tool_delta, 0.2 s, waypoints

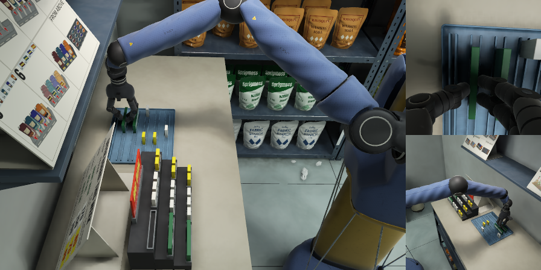R -289 982 1104, 0 100 1, 100 0 2, 9, tips 0 -16 177, 15 15 179, -15 15 178. Base. Camera 1037, 3 70 71, 100 -5 0

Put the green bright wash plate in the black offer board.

R498510456517494501491t500511496i500491497m500493497 B500500499
